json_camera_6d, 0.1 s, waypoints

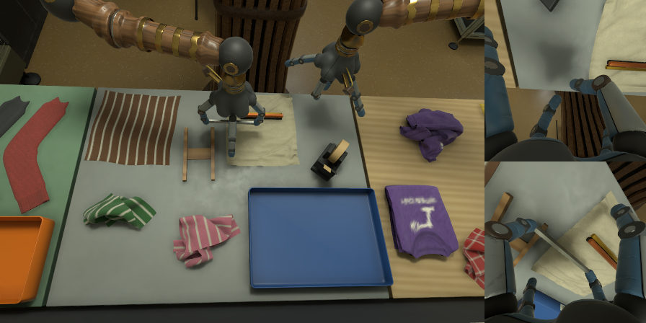R -34 -133 849, -7 38 92, 100 2 6, 144, tips 0 -83 179, 116 0 176, 0 81 179, -116 0 176. L 267 -237 866, -7 37 93, -64 69 -32, 32, tips 0 26 179, 146 0 157, 0 -26 179, -146 0 157. Base. Camera 800, 7 -37 -93
{"right": {"position": [-0.034, -0.133, 0.849], "rotation": [-0.008, -0.926, 0.377, 0.998, 0.018, 0.064], "gripper": 0.144, "thumb": [0.000, -0.083, 0.179], "index": [0.116, 0.000, 0.176], "middle": [0.000, 0.081, 0.179], "ring": [-0.116, 0.000, 0.176]}, "left": {"position": [0.267, -0.237, 0.866], "rotation": [0.763, 0.617, -0.192, -0.642, 0.694, -0.324], "gripper": 0.032, "thumb": [0.000, 0.026, 0.179], "index": [0.146, 0.000, 0.157], "middle": [0.000, -0.026, 0.179], "ring": [-0.146, 0.000, 0.157]}, "base": [0.000, 0.000, 0.000]}

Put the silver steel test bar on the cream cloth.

{"right": {"position": [-0.015, -0.145, 0.857], "rotation": [0.000, -0.928, 0.373, 0.998, 0.024, 0.060], "gripper": 0.131, "thumb": [0.000, -0.069, 0.179], "index": [0.116, 0.000, 0.176], "middle": [0.000, 0.061, 0.178], "ring": [-0.117, 0.000, 0.176]}, "left": {"position": [0.268, -0.237, 0.866], "rotation": [0.763, 0.617, -0.192, -0.642, 0.694, -0.325], "gripper": 0.031, "thumb": [0.000, 0.026, 0.179], "index": [0.146, 0.000, 0.157], "middle": [0.000, -0.025, 0.179], "ring": [-0.146, 0.000, 0.157]}, "base": [0.000, -0.001, 0.000]}
